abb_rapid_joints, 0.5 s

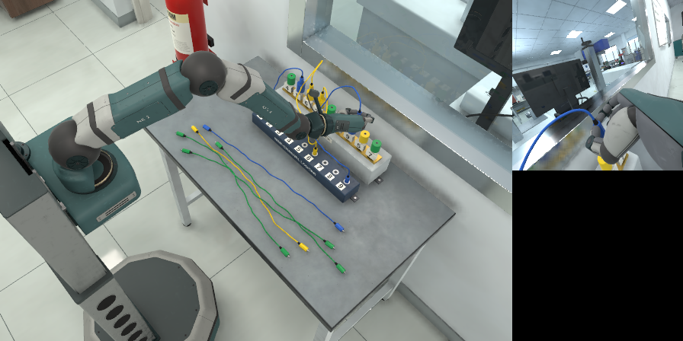R joints 25 62 82 -38 68, 780 -295 1079, 87 21 -45, 29 -95 12, 2, tips 18 34 106, 18 58 107, 7 45 63. Torso joints 805. Base. Camera -70 -766 2125, 38 42 -82, 73 -68 -1
MoveAbsJ [25.0,62.2,82.5,-38.2,67.7], vmax, fine, tool0;
g_MoveTo 2.2;
Set_thumb [17.8,34.3,105.9];
Set_index [18.4,58.2,107.5];
Set_middle [6.6,44.8,62.8];
Set_torso [805.1];
Set_base [0.0,0.0,0.0];

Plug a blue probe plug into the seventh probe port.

MoveAbsJ [20.9,76.2,66.8,-39.6,79.7], vmax, fine, tool0;
g_MoveTo 0.0;
Set_thumb [17.8,41.3,102.9];
Set_index [20.4,49.2,102.4];
Set_middle [6.5,44.6,62.8];
